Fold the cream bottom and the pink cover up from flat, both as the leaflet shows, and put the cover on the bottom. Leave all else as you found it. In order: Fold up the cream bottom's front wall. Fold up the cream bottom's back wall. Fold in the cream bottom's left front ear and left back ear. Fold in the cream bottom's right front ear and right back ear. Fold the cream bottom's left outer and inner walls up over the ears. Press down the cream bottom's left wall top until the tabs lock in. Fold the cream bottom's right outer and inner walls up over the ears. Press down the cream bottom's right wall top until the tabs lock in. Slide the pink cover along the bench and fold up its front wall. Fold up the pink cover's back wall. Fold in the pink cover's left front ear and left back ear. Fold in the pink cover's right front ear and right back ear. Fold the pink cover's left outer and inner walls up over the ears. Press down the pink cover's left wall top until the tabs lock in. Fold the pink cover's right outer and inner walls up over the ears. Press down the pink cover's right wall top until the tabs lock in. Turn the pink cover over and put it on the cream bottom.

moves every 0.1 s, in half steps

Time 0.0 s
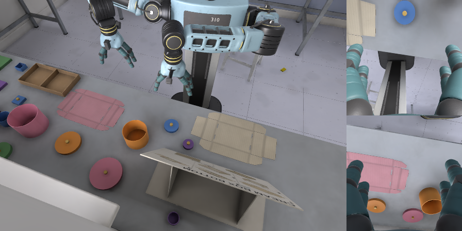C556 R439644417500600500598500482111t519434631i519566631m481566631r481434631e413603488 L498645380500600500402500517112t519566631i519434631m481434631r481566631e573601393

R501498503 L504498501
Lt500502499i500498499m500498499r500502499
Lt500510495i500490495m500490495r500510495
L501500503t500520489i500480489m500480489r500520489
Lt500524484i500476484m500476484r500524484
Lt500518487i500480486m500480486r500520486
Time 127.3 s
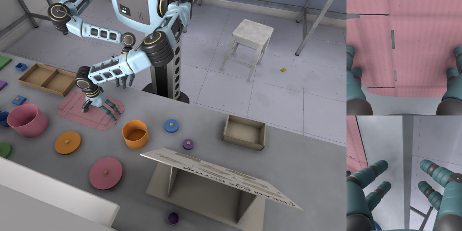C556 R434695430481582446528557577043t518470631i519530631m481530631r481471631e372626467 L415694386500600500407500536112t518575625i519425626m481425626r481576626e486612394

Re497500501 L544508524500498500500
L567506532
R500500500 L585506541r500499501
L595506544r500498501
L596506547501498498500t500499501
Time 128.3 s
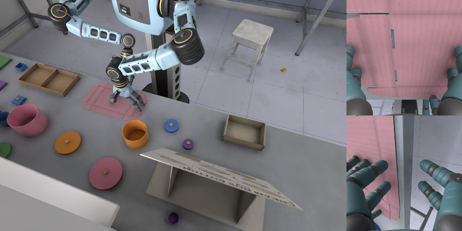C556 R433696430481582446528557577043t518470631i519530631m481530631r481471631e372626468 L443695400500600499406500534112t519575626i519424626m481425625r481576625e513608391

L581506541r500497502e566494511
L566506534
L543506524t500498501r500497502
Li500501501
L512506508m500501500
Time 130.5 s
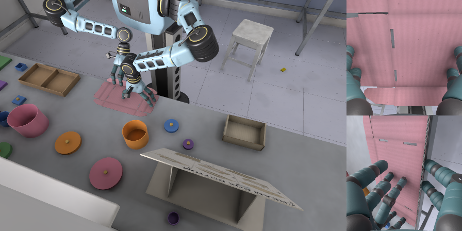C556 R432686425482582446526557578048t518470631i519534632m481534632r481471631e370620468 L455695405500600500406500534112t519575625i519425626m481425625r481575626e523607393

R489496466i500492499m500492499 Lt500485506i500527509m500525509r500474509
R489500466i500491499m500491499 Lt500486505i500527508m500525508r500473508
R490506469m500491498 Lt500487505i500525508m500524508r500474508
R490510473i500492498m500492498 Lt500490504i500518506m500518506r500481506
R493512478i500493499m500493499 L504524501t500495502i500511504m500511504r500488504
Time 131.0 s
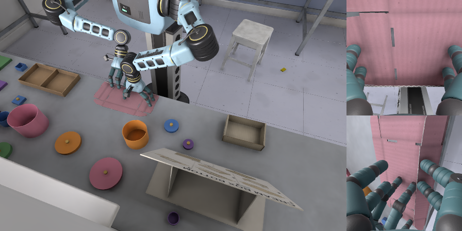C556 R430685421482582446526557578044t518470631i519530631m481529630r481471631e369619468 L455694406500600500406500534112t519568628i519432629m481432628r481569628e523607393

R493512483m500500501 Lt500499501i500506502m500506502r500493503
R494510487m500503501 Lt499501500i500503501m500503501r500496501
R498504495m500504501 Lt499502500i500501501m500501501r500498501
R501500504m500504501 L504522501t499502499i500499500m500499500r500500501
R506498519m500505501 L500516500t500503499i500498500m500499500r500501500
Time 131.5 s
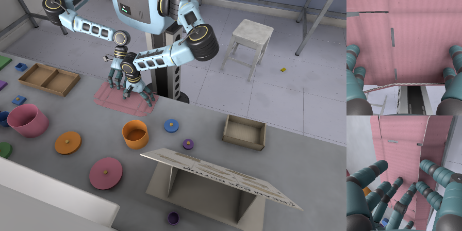C556 R430685420482582446527557578043t518470631i519529630m481527630r481471631e369620468 L455694406500600499406500534112t519570628i519430628m481430628r481571627e523607393

R511498534500500500500i500494500e501496498 L497508501i500498499m500498499r500501500
R517506542512500496500m500505501 L497496501500500500500t500503499i500497499r500501499
R521514542526500492500i500500501m500501500 L500484500m500497499r500502499
R520518533538500488500i500502501 L505468498t500502499r500503499
R519518524543500486500i500504501m500499500 L514450496i500498499
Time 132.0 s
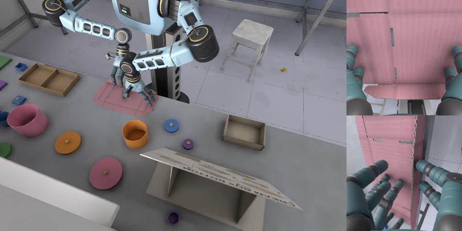C556 R433687426484588455528548583038t518470631i519524631m481531631r481471631e369620468 L455693405500600500406500534112t519573627i519428627m481427627r481572627e524606393

R517516517544500484500i500505500 L523442495t500502499i500497499m500498499r500503499
R516514514541500485500 L529446496m500498499
R511510510532500488500i500503500 L523462495
hold
hold
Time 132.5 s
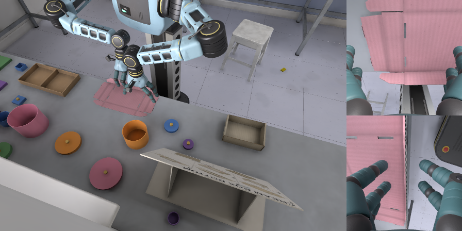C556 R436690429492597477531525592043t518470631i519529631m481530631r481471631e370623468 L459684404500600500406500534112t519575626i519425626m481425626r481575626e531604396

Ri500501500 L501496503
hold
R501500503
Rt500505500i500495500m500495500r500504500 L499498502501498498500t500495503i500509505m500505503r500493504
R501500503497500501500 L493496495502488494500t500489505i500515505m500512505r500487505
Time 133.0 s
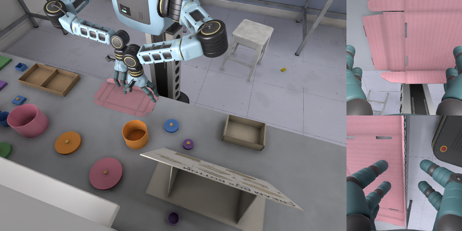C556 R436690429493598479532522592043t518470631i519530631m481530631r481471631e370623468 L460683404500600500406500534112t519575626i519425626m481425626r481575626e531604396

Rt500505500i500495500m500495500r500504500 L485492488506474489500t500489505i500515504r500487504
R499500502495498502500t500505500i500495500m500495500r500504500 L476488479508458484500t500491503i500512502m500510503r500489502
R499500504493498502500t500505500i500495500m500495500r500504500 L468484472510444478500t500486501i500513500m500514501r500486501e432484482
Rt500505500i500495500m500495500r500504500 L463482468511436474500t500488500i500512500m500513501r500487500
R499500504493500502500t500505500i500495500m500495500r500504500 L461480465512432472500t500489500i500511500m500512500r500488500
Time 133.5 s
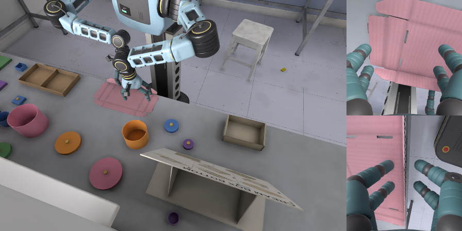C556 R436690429492597476531525592026t518479631i519521631m481522631r481477631e370623468 L456681400510599507401510508090t519554631i519448631m481445631r481554631e522602393

R499500504493500502500t500505500i500495500m500495500r500504500 L461480465512432472500t500489500i500511500m500512500r500488500
R501500504493500502500t500505500i500495500m500495500r500504500 L461480465512432472500t500489500i500511500m500511500r500488500
R501500504493500502500t500505500i500495500m500495500r500504501 L461480465512432472500t500490500i500504500m500511500r500495500
R501500504493500502500t500505500i500495500m500495500r500504501 L461480465512432472500t500496500i500504500m500505500r500495500
R501500503493500502500t500505500i500495500m500495500r500504500 L462480463512430472500t500497500i500503500m500504500r500497500
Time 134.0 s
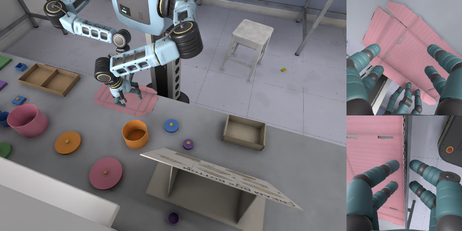C556 R436690429491596472530530591011t518487631i519514631m481515631r481483631e370623468 L448678393522595523411529465065t519540631i519459631m481460631r481541631e508601391

R501500503493498502500t500505500i500495500m500495500r500505500 L462482463512430472500t500496500i500508500m500506500r500492500
R501500503493498502500t500505500i500495500m500495500r500506500 L464482464511430474500t500499500i500502500m500502500r500498500
R499500504493500502500t500505500i500495500m500495500r500505500 L464482464511432474500t500494499i500509499m500509499r500491499
R499492502488500504500t500504500i500495500m500495500r500505500 L464484464511432474500t500501500i500498500m500499500r500502500
R499484497481502506500t500501500i500499500m500495500r500505500 L465492466512434472500i500498500
